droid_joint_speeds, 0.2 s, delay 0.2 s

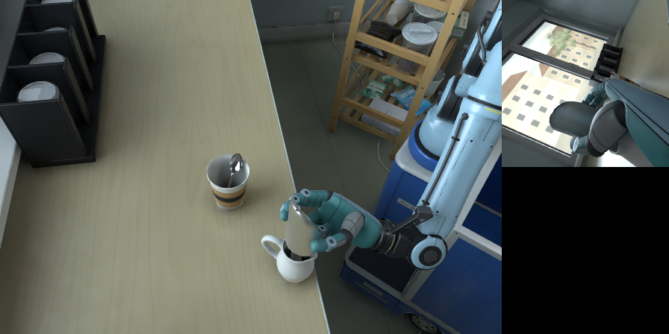R joints -99 22 10 112 62 -90 70, 349 698 169, 31 89 34, 94 -33 0, 63, tips 18 13 148, 28 95 149, 7 92 149, -12 51 67, -26 50 60. Camera 183 1082 873, 36 -49 -79, -80 -60 1

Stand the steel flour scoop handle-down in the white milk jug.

[0.00, 0.01, 0.00, 0.00, 0.00, 0.00, 0.01, 0.58, 0.000, 0.000, 0.000, 0.000, 0.000, 0.000, 0.000, 0.000, 0.000, 0.000, 0.000, 0.000, 0.000, 0.000, 0.000]
